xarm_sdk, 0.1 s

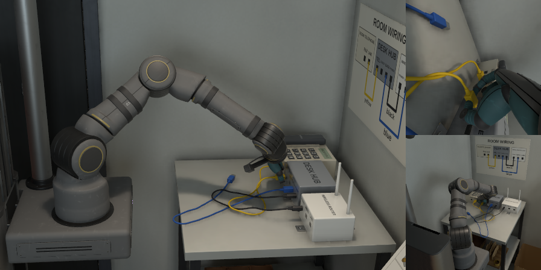R 587 142 30, 42 2 -91, 5 100 5, 5, tips 17 26 90, 17 49 91, 5 37 52. Base. Camera 220 -1265 767, 9 92 -39, 100 -9 2
arm.set_servo_cartesian([587.3, 142.4, 29.6, 177.1, 24.4, 176.0])
arm.set_gripper_position(50)
arm.move_thumb(16.5, 26.0, 90.3)
arm.move_index(16.5, 49.3, 91.3)
arm.move_middle(5.2, 37.5, 52.3)
base.move(0.0, 0.0, 0.0)

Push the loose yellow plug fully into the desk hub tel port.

arm.set_servo_cartesian([589.6, 141.9, 29.3, 177.1, 24.4, 175.9])
arm.set_gripper_position(67)
arm.move_thumb(16.6, 24.6, 90.3)
arm.move_index(16.2, 50.8, 91.3)
arm.move_middle(5.2, 37.5, 52.7)
base.move(0.1, 0.0, 0.0)
